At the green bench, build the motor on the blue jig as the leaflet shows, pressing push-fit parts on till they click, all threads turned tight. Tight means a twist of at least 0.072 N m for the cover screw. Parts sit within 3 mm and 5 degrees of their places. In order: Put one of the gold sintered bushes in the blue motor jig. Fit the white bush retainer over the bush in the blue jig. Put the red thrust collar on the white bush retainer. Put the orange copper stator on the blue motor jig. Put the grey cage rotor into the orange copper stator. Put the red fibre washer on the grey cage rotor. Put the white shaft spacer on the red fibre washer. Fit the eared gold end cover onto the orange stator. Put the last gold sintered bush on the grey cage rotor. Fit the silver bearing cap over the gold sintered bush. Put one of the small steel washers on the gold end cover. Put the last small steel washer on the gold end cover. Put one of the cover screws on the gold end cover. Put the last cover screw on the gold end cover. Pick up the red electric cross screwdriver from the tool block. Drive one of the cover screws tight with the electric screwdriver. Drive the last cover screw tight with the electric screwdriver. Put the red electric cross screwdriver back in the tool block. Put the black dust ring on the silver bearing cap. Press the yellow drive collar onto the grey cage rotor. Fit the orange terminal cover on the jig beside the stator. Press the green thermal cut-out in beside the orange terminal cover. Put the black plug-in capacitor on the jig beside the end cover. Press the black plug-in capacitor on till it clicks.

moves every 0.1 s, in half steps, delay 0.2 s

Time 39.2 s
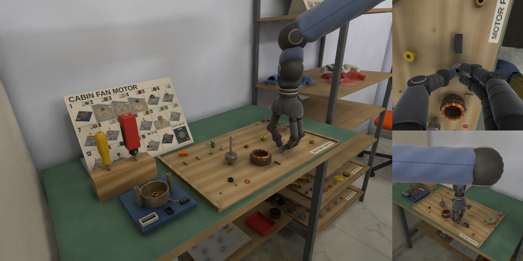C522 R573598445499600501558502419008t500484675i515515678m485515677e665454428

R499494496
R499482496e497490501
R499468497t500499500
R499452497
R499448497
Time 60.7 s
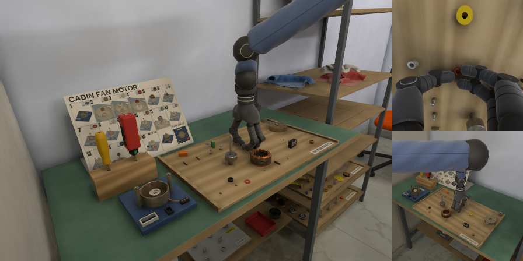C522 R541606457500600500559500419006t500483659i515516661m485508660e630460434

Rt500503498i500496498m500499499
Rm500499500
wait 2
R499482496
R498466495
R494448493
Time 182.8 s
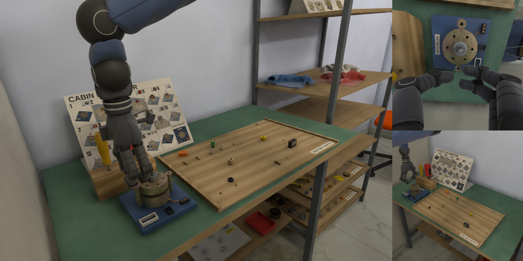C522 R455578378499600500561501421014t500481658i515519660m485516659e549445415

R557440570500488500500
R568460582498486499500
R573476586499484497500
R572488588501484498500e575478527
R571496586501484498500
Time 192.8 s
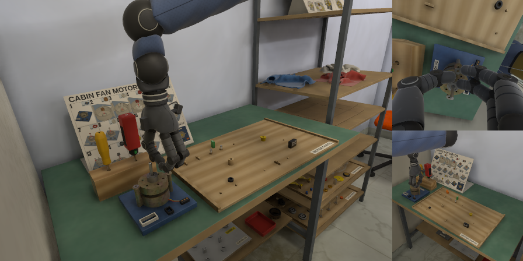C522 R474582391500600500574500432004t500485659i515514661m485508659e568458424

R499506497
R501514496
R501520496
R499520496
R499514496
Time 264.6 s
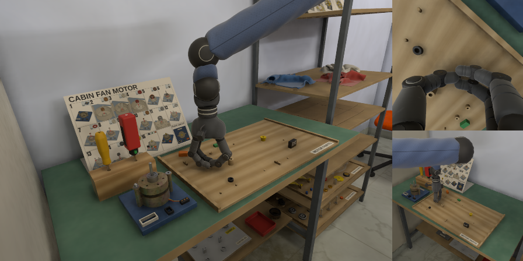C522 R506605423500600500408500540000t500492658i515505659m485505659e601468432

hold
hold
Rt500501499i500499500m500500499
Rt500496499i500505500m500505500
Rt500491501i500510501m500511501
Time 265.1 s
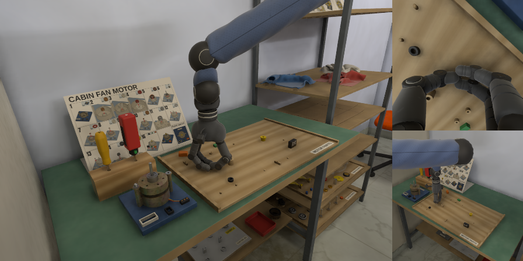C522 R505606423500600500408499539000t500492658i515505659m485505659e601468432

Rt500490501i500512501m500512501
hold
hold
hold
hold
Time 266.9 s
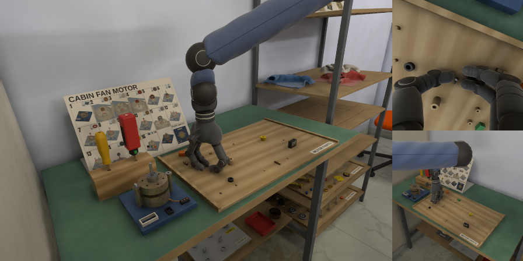C522 R504607422500600500423500564014t500481658i515517660m485517660e599471432

R499500497
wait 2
Rt500505500i500496500m500496500
Rt500506500i500495500m500495500
R499498496
Rt500504500i500495500m500495500
Rt500503500i500495500m500496500
R501500498t500503500i500495500m500495500
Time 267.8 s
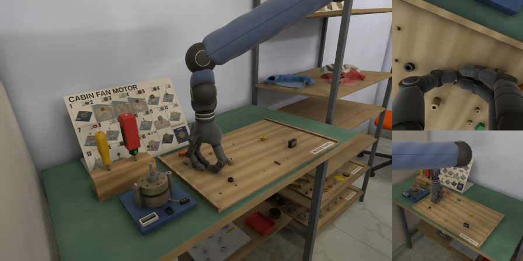C522 R503607422500600500423500564003t500487658i515512660m485512660e599471432

Rt500499500i500501500m500501500
Rt500500499i500501499m500499499
Rt500501498i500500499
R499498497
Rt500502500m500498500
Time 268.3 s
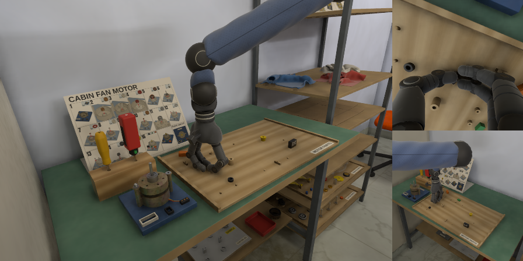C522 R504607422500600500423500564000t500488658i515510659m485510659e599471432

Ri500499500
hold
R499496497i500499500
R499492497m500498499
R501486498t500502499i500499500
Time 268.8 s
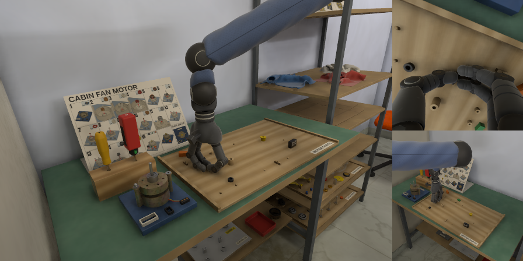C522 R503607422500600500423500564000t500489658i515508659m485510660e599471432

R501478498m500497499
R499472496
R499472496
R499476497
R499484497
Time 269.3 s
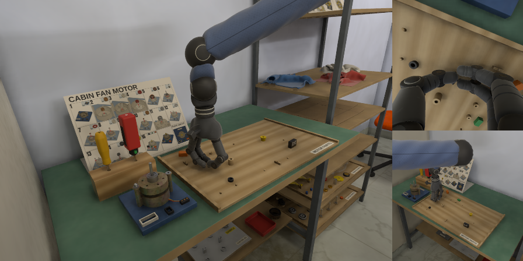C522 R504602422500600500423500564000t500489658i515507659m485510660e601469432

hold
hold
hold
R499484496499502504500
R498468493495504509500
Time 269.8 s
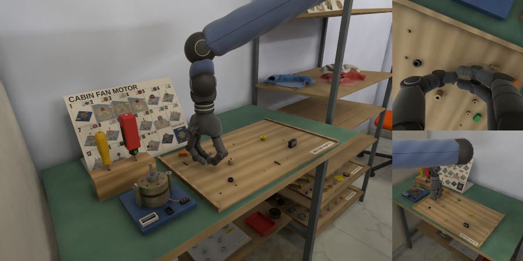C522 R503600422500600500423500564000t500489658i515507659m485510660e601468432

R490456486488508521500e563494508
R481454476484512532500
R479460471483514541500
R476468466482514544500
R474472467481512546500
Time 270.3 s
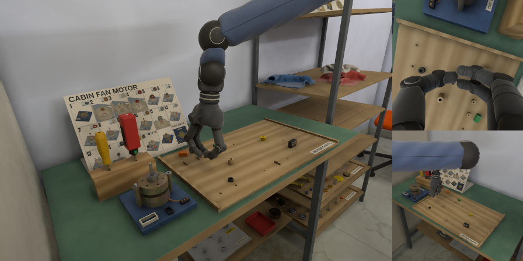C522 R500591418479597491429491570000t500489658i515507659m485509660e619468434

R474476467483510547500e611550483
R474478467485510548500e608554478
R476480468486508550500e602560471
R478482468488506551500
R478482468492506550500
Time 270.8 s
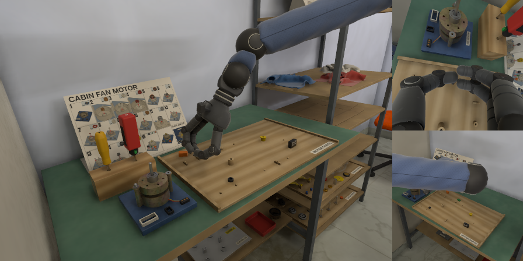C522 R492584409441579482443475578000t500489658i515507659m485509660e646481429

R475484470492506550500
R475482470495504549500
R476484468497502550500e538566465
R473482464499500549500
R471482464502498548500
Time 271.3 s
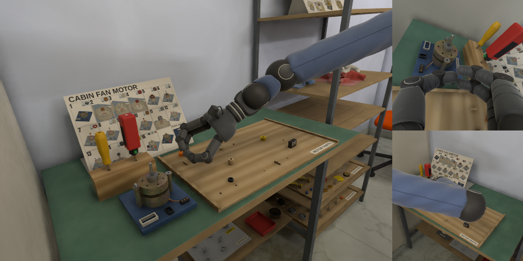C522 R484579402414547481460459582000t500489658i515507659m485509660e660497421

R467480462502498548500
R464484459503498544500
R463490457505496540500
R473506469502498529500
R487524483501500515500e480538486
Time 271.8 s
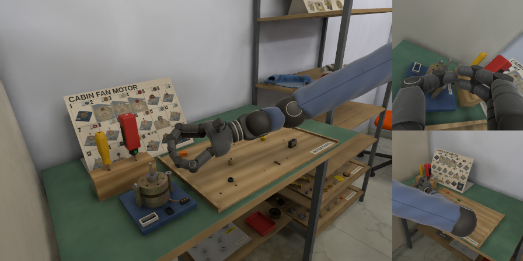C522 R476575393403515479474446580000t500489658i515507659m485509660e660511415

R496520492e489518494
R499506496501500503500
hold
hold
R499502497
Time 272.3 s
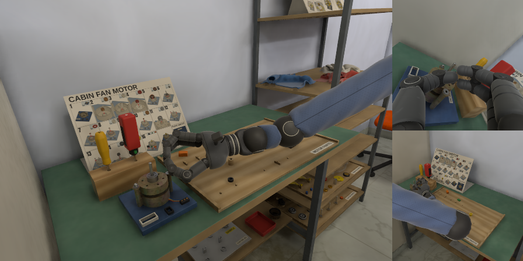C522 R474578390403505478479442579000t500489659i515507659m485509660e655520412

R501508498
R503512499
R504512499
R505510498
R503508497
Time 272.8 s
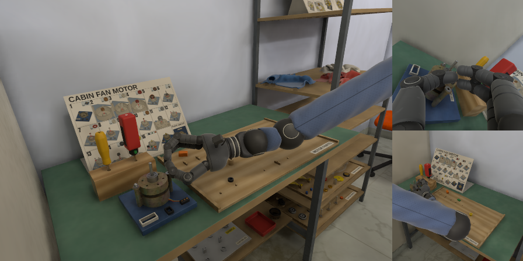C522 R475580391403505478479442579000t500489659i515507659m485509660e655521411

R501508496
R501504498
R501502498
R501500498
hold
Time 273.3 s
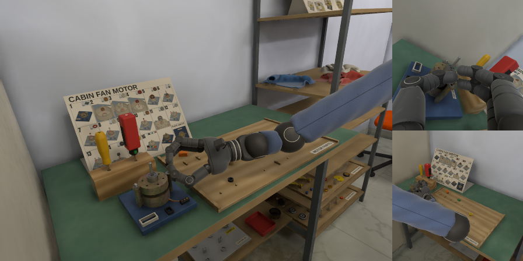C522 R475582391403505478479442579000t500489659i515507659m485509660e655522410

hold
R499500497
hold
R499500497
hold
R499500496
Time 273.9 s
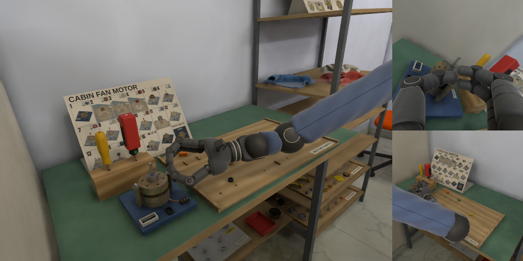C522 R475583391403505478479442579000t500489659i515507659m485509659e655522410

hold
hold
hold
R499498497
R499496497
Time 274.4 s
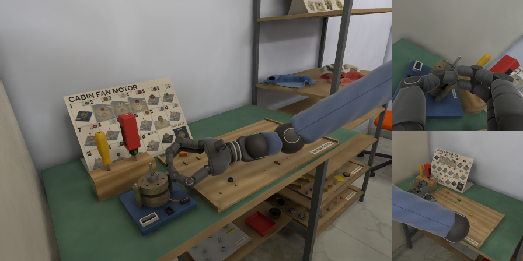C522 R475583391403505478479442579000t500489659i515507659m485509660e655522410

hold
R499496497
hold
hold
R499498497
hold
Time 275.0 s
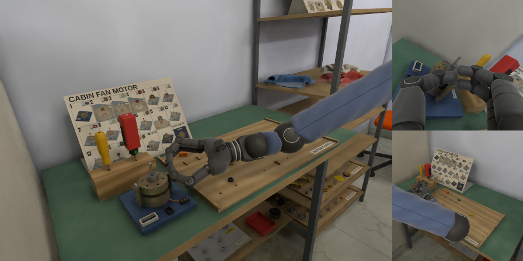C522 R475583391403505478479442579000t500489659i515507659m485509659e655522410

hold
hold
R499498497
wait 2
R499498497
R499500497
hold
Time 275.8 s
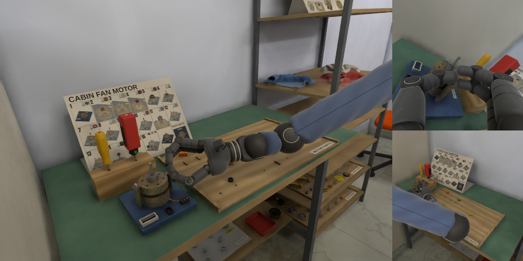C522 R475583391403505478479442579000t500489659i515507659m485509659e655522410

hold
hold
Rt500503498i500499500m500498500
hold
R499500497
hold
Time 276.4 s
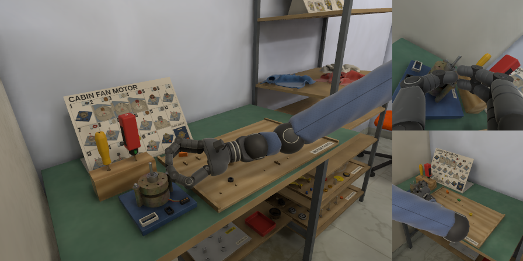C522 R475583391403505478479442579000t500489659i515507659m485509660e655522410

hold
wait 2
R501498498
R501500498
hold
hold
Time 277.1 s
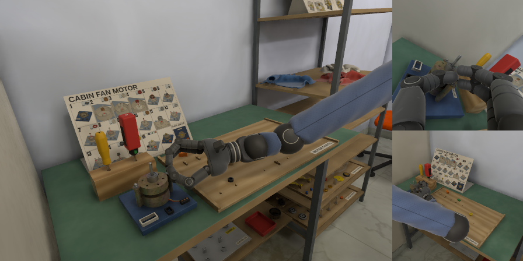C522 R475584391403505478479442579000t500489659i515507659m485509660e655523410

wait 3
R499500497
hold
R499500497
R499500497
hold
hold
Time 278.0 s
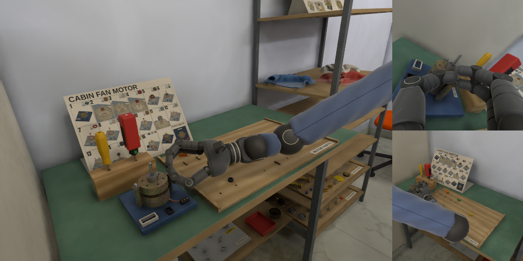C522 R475585391403505478479442579000t500489659i515507659m485509660e655523410

hold
Rt500502499m500499500
Rt500499500m500499500
Rt500498500i500502500m500502500
Rt500497500i500503500m500503500
Rt500496500i500505500m500505500
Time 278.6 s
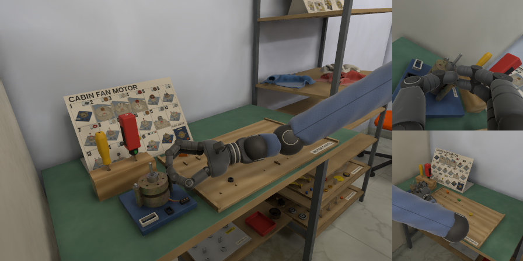C522 R475585391403505478479442579000t500488659i515507659m485509660e655523410

Rt500495500i500507501m500505500
Ri500506501m500504500
hold
Ri500502501
hold
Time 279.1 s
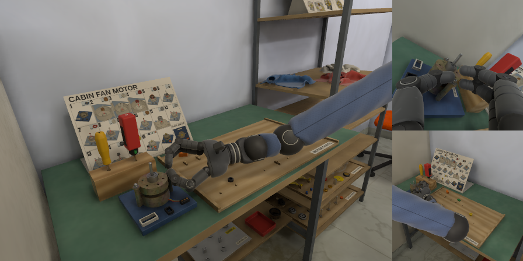C522 R475585391403505478479442579010t500483659i515514660m485515660e655523410

Ri500501500
Ri500501500
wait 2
R505492498499500497500
R509482499499502496500
R513470500499504491500
R513460500499504485500t500496500i500504500m500504500e523456519
R511448498497506478500t500488500i500513500m500513500e523442525
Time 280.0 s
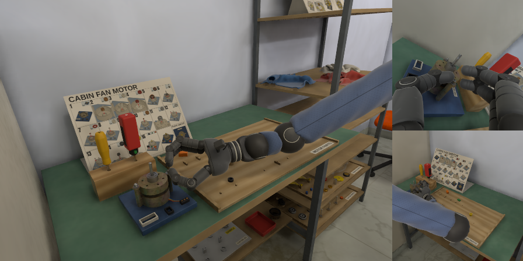C522 R476583391403507479479443579011t500482659i515516660m485516660e657520411

R505436498497508473500t500481502i500520504m500521504e519434528
R499428502495508466500t500483505i500518506m500519506e510422536
R493422506496508458500e496414541
R487424512498508454500e480426537
R483430517498508452500e459448532
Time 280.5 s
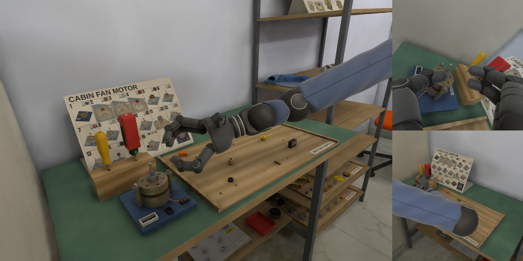C522 R478568392406530485472453583050t500463662i515535665m485536665e661502419

R480432520501506451500i500501500e435458532
R477436521501504449500e408460535
R478438520501504449500t500499500e385456535
R470446523503502450500e359440536
R461458526504500448500e336420534
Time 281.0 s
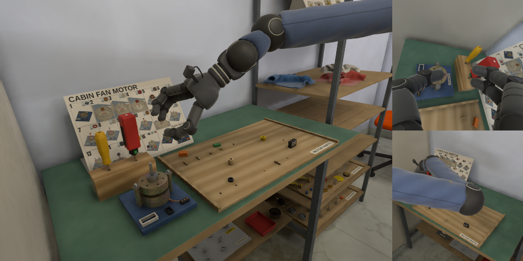C522 R474553397422562490462466586055t500461664i515538666m485539666e648493425

R451468529505500446500e320404526
R445478529507498447500e315402511
R441492527508496450500e314392496
R441500527509496452500e321382482
R441500527509496457500e327380467
